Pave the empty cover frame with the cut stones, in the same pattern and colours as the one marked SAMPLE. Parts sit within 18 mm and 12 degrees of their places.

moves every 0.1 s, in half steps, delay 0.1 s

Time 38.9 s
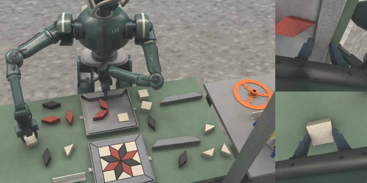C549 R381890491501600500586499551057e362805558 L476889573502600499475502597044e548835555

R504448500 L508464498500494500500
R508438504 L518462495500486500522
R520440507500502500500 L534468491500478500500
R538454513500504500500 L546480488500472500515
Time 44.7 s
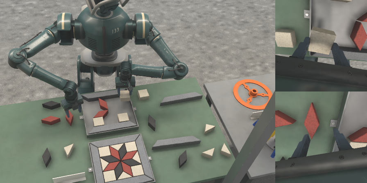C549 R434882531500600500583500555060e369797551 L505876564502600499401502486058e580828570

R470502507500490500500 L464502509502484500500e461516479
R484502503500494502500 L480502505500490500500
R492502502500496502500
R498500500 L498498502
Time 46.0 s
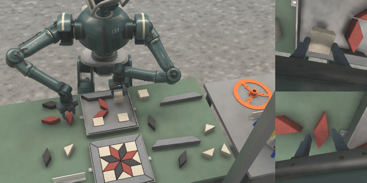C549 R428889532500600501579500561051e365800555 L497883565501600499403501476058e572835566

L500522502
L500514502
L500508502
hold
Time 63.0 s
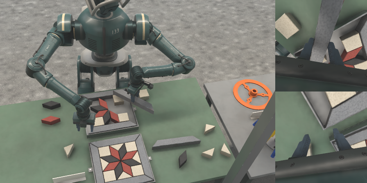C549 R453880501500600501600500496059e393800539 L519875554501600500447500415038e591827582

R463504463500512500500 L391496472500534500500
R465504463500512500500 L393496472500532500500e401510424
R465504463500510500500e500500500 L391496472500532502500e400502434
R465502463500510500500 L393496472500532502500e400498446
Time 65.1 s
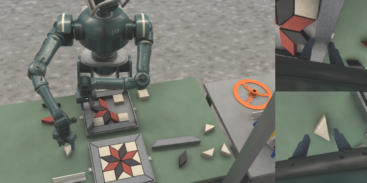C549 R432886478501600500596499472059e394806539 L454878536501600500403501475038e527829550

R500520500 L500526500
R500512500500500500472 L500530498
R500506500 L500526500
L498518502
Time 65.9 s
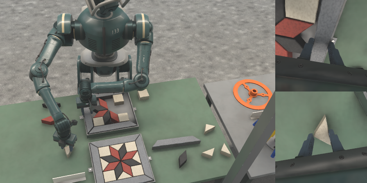C549 R432890478501600501596500472039e396809538 L454889536501600500403501475038e527833552

L500500500502500500506
hold
L500502500500500500500
hold
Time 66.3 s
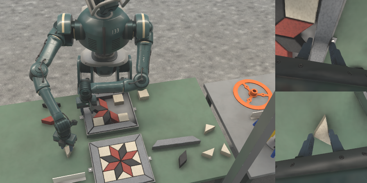C549 R432890478501600500596500472039e396809538 L454889536501600501403501475044e527833552

hold
hold
R500486500 L500486500
R500468500 L502470500500498500506
R502448502 L514462499500492500500
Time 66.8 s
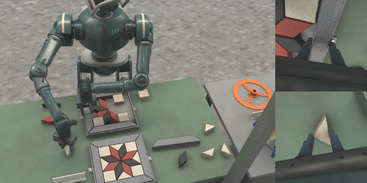C549 R432889478501600501596500472039e396808539 L454888536501600501403501475044e527833551

R504440506500498500500 L530462497500486500510
R506444510500490500500 L554470494500478500500
R511456520502480500500 L576480493500472500506
R519472533500472500500 L592490491500470500500
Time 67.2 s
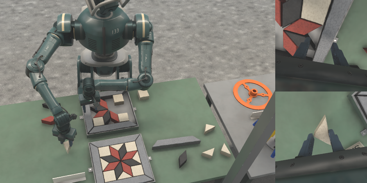C549 R433878480501600500597500475039e392801539 L460880535500600500406501465054e534830550

R524484543500466500500 L604498490500468500500
R526494551500462500500 L608502490500468500500
R528498553500462500500 L606502492502470498500
R530500555502464500500 L606502490502470498500
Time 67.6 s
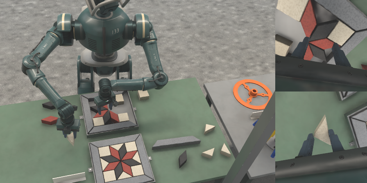C549 R438873488500600500600500500039e388798541 L483879533500600500417500444060e554831555

R532500557502464500500 L608502490500468500500
R532500557500464500500 L606502490500470500500
R530500557500464500500 L608502490500470498500
R530500555500464500500 L606502490500470498500
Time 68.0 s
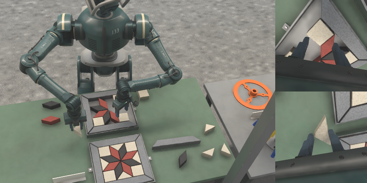C549 R444874501500600500596500528039e385797542 L507879531500600500433500426060e574830564

R530502557500462500500e506488498 L608502490500468500500
R532502557502462500500e506488498 L610502490500468500500
R530500557502464500500 L608502490500470500500
R532500557500464500500 L608502490500470500500
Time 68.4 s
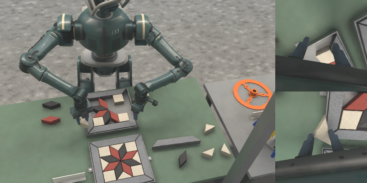C549 R451874514500600501584500554039e386795542 L530879529500600500453500412060e589826577

R532502557500464500500 L606502490500470500500
R530502557500462500500 L608502490500468498500
R530502557502462500500 L608504490500468498500
R530502557502464500500 L608504490500470500500
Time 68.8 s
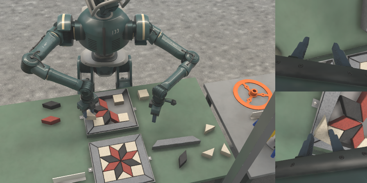C549 R457874525499600500569500573039e388795541 L552880527500600500472500404060e598821589

R530502555500464500500 L606502490500470500500
R532502557500464500500 L608502490500468498500
R532500557502464500500 L608502490500470500500
R532500557502462500500 L608504490500470500500e507484514
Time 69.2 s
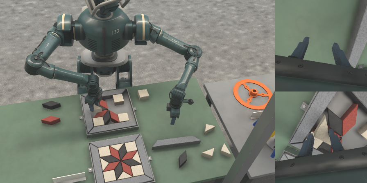C549 R464875539499600500542500591039e394795539 L579880525500600500499500400060e602818596

R530502555500464498500 L606504490500468500500
R530502555500464498500 L606502490500468498500
R530502555500464500500 L606502490500470498500
R530502553500464500500 L602502490500470498500
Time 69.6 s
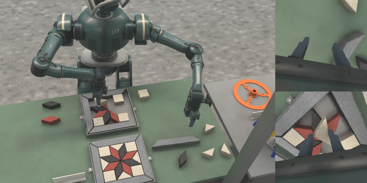C549 R471876551500600501515500599039e402796537 L602881523499600500523500403060e603816597

R526502549502464500500 L592504491500470500500
R521500541502466500500 L574502493498472500500
R517500533500470500500 L560502494498476498500
R511500520500478500500 L540500495500482498500
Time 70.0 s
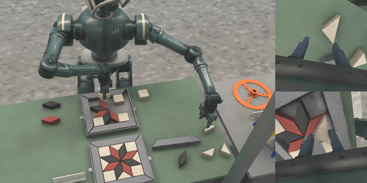C549 R477876562499600501488499599039e411796535 L623882521498600500544501410060e601817593

R506500512500486500500e516494501 L520502497500488498500
L510500498500494498500
hold
hold
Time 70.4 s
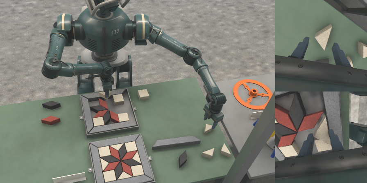C549 R478876565499600500476499597039e415796535 L629882521499600500553500415060e599817589

hold
hold
R502506500 L500512500
R502514500 L500524500
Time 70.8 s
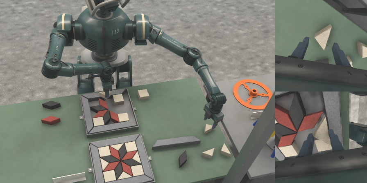C549 R478876565499600500476499597039e414796535 L629882521499600500553500415060e599817589

R500520500 L500528498
R498524500 L500528500500500500491
R498528500 L500522500
R496530500 L500514500500500500472
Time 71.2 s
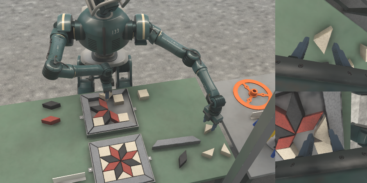C549 R478880565499600501476499597039e415799535 L629888521499600500553500415056e598819588

R494526500 L500506500
R496522500
R498516500
R500508500
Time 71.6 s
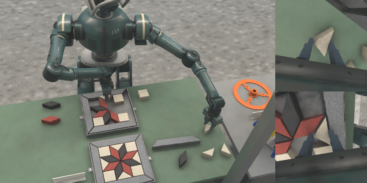C549 R478886565499600501476499597039e415802535 L629889521499600500553500415039e597820588

hold
R500500500500500500510
R500500500500500500507
hold
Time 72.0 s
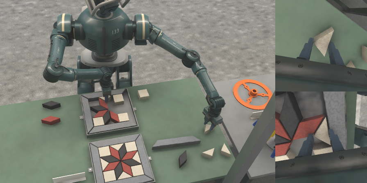C549 R478888565499600501476499597044e415803535 L629889521499600500553500415039e597820588

hold
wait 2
R500488500 L500486500
R498476500500500500505 L500468500
R492468498 L496450500
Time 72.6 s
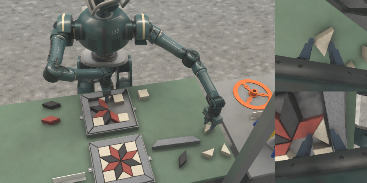C549 R478887565499600501476499597046e415803535 L629889521499600500553500415039e598820588

R486466493500498500506 L492440502500502500500
R478474489500496500500 L480444503500510500500
R469482483500494500505 L462456505500518500500
R459492478500494500500 L438472506500526500500
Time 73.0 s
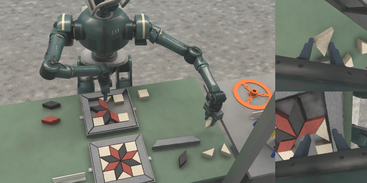C549 R476881564499600500475499597055e411798535 L627878521500600500551500414039e601815591

R453498476500496500500e448482508 L418484509500530500500
R453502476500496500500 L403494512500532502500
R453502476500494500500 L393500512500534502500
R453502476500494500500 L391502512502534500500
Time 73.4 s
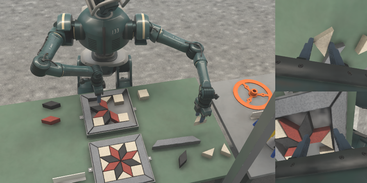C549 R465879559500600500471499596060e399795537 L610873523500600499530499405039e603813598

R453502474500496500500 L391500512502532500500
R453502476500496502500 L393500512500532502500
R455500476500494502500 L393502512500532502500
R453502476500494500500 L391502512500534502500
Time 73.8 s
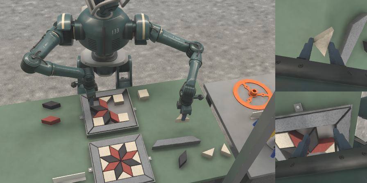C549 R455880553500600501467499595060e388793541 L586873525501600500505500400039e603814599

R453502476500496500500 L392500510500534500500e487510470
R453502476500496500500 L391500512500534500500
R453502474500496500500 L393500512500532500500
R453502474498496500500e463494527 L391502512502532502500
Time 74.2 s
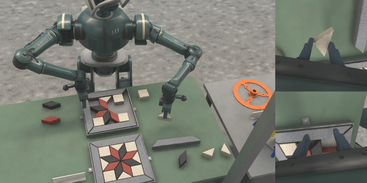C549 R444880548500600501464499593060e377792546 L562874528501600500479500402039e601817593

R453502476500494500500e465492527 L392502510500532500500
R453504476500494500500e463496529 L391502512500534500500
R453504476500496500500 L393500512500532500500
R453502476500496500500e465508531 L393500512500532502500
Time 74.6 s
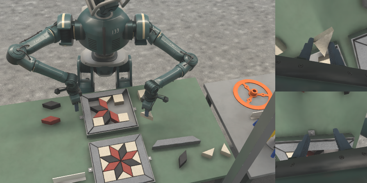C549 R434881543500600501460499592060e368791553 L538874530501600500455501411039e593822581

R453502476500496500500e461516535 L391502512500532502500
R453504474500494500500e469516531 L391502512500534500500
R453504474 L391502512500534500500
R453502476498496502500 L393500512500532502500
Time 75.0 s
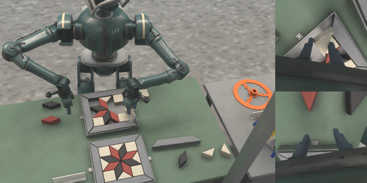C549 R424881537501600501456499590060e360794560 L514875533501600500434501425039e580827568

R453502476498494502500 L391500512500532502500
R453502476500494500500 L391500512500532500500
R455504476 L395502512500532500500
R457504476500496500500 L399502512500534500500
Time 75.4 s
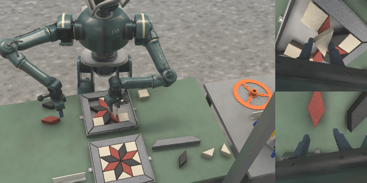C549 R413882532500600501453500588060e355794566 L490875535501600500418501443039e561830557

R459502480500494500500e483516523 L408500511500532502500
R467502483 L424500509500530502500
R474502487500496500500 L442500506500526500500
R484500491 L462500503500518500500
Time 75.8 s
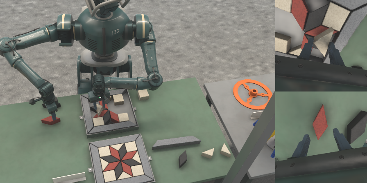C549 R405883527501600501450500587060e351797571 L470876538501600500406501465039e543831551

R490500496 L476500503500512502500
L490500502498506502500
R500500498
L500498500500500500500
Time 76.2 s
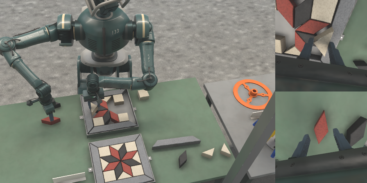C549 R402883526501600501449500586060e351797572 L464876538501600500403501475039e537830550

hold
R500502500e502490496 L500500500e500492502
R500512500 L500506500
R500522500 L502514500
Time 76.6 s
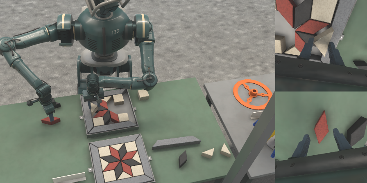C549 R402883526501600501449500586060e351796571 L464876538501600500403501475039e537829550

R500530502500498500500 L502522500
R500528500500498500491 L500522500
R500520500 L500526500
R500514500500500500470 L500530502
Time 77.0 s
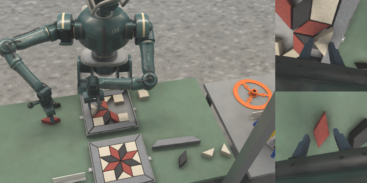C549 R402888526500600501448500586059e352798569 L464880538501600500403501475039e537831551

L500526502
L500520500
L500514500
L500510502
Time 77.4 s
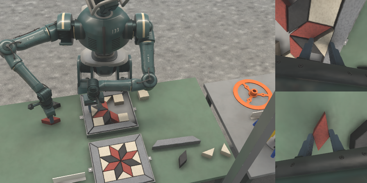C549 R402890526500600501448499586040e353798569 L464886538501600500403501475039e537833552

hold
L500500500500500500510
L500498498500500500507
hold
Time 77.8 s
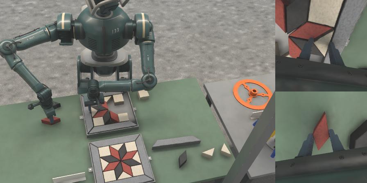C549 R402890526500600501448499586039e353798569 L464887539501600500403501475041e537834553

hold
hold
hold
R500486500 L500488502
R500468500 L502476502500500500508
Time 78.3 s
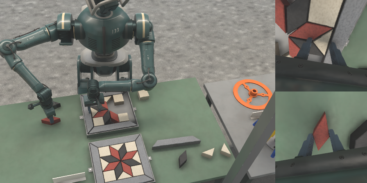C549 R402890526500600501448499586039e353798569 L464887538501600500403501475046e537834553

R504450500 L514466501
R508440502 L528464503500500500513
R520444507500496500500 L548466508
R534456509500492500500 L570472511502500500508
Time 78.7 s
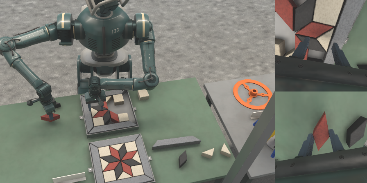C549 R403882526500600501448500586039e351796571 L466882539501600500403501475058e541831552

R553472516500490500500e519486475 L586480511
R573484521500488500500e527484461 L594484511
R587494525500486500500e544490446 L600486514500500498500
R593500527500486500500e552492440 L600486514
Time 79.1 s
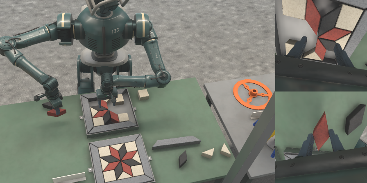C549 R414874529500600501442500582039e354792567 L485875541500600500403500475070e558828555

R595502529500488500500 L600486514
R595500529500488498500 L598486514
R597500530500486498500 L600484514
R595500527500486500500 L598484514
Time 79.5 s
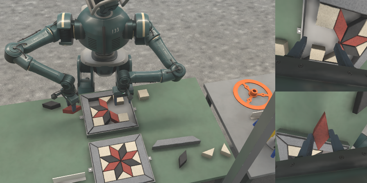C549 R435874536500600501434499575039e367792553 L507872544501600500403501475070e578824566

R597502528500488500500 L600486514
R595502527500488500500e592502453 L600486514500502500500
R595502529500486500500e598500460 L600484514
R595502529500486498500 L598486514
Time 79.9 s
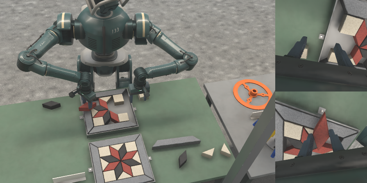C549 R456875542499600501427499568039e386793541 L529869547500600500403500476070e595817583

R595502527500488498500 L598486514
R593500527500488500500 L598484514
R587502527500486500500 L592486513
R581502525500486498500 L584488511
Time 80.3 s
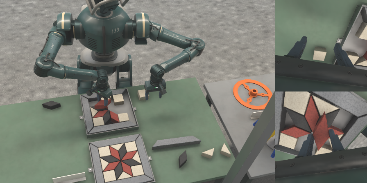C549 R474875547499600501421499562039e408795536 L548866550500600500403500476070e605808603

R567502520500488498500 L570490509
R553500516500490500500 L556492508
R536498509500492500500 L536494505
R520500505 L520496503
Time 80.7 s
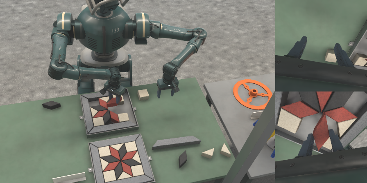C549 R492876553499600501415499553039e423798535 L567863553500600500403500476070e608801616

R508500502 L510498500
hold
hold
hold
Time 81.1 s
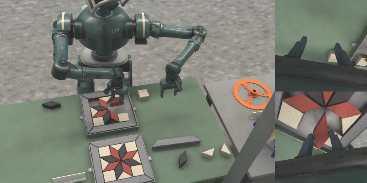C549 R495876554500600501414499551039e426798536 L570862553500600500403500476070e608800618

R500506500
R500514500
R500520500
R498522500
R500526500
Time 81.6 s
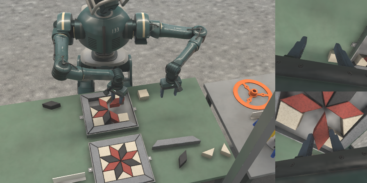C549 R495879554500600501414499551039e426800536 L570862553500600500403500476070e608800618

R500530500
R500528500
R500520500
R500514500
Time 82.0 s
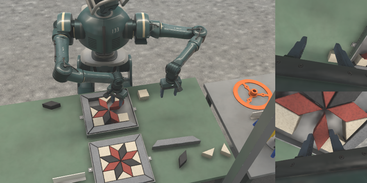C549 R495885554500600501414499552039e427804536 L570862553500600500403500476070e608800618

R500508500
hold
R500500500500498500510
R500500500500498500507
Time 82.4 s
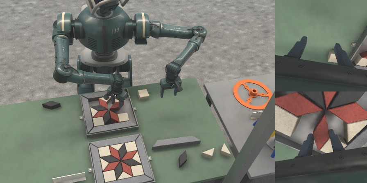C549 R495888554500600501414499551039e427805536 L569862553500600500403500476070e608800618

R500500500500500500500
hold
hold
hold
R500486500
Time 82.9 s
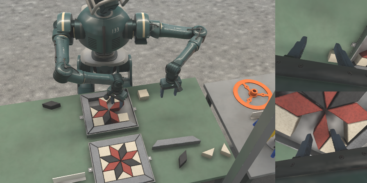C549 R495888554500600501414499551046e427805536 L569862553500600500403500476070e608800618

R500470500
R500454500
R500446500
R500452500
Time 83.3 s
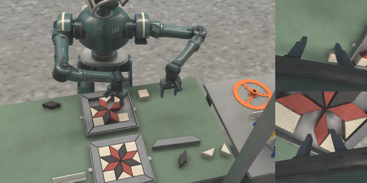C549 R495883554500600501414499551046e426801536 L569862553500600500403500476070e608800618

R500468500
R500484500
hold
hold
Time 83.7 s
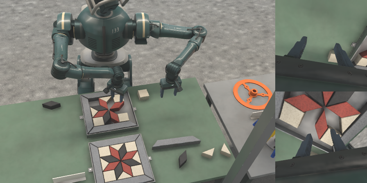C549 R495874554500600501414499551046e425797536 L569862553500600500403500476070e608800618

hold
B499501498
B496505493
B492510486
B488515478
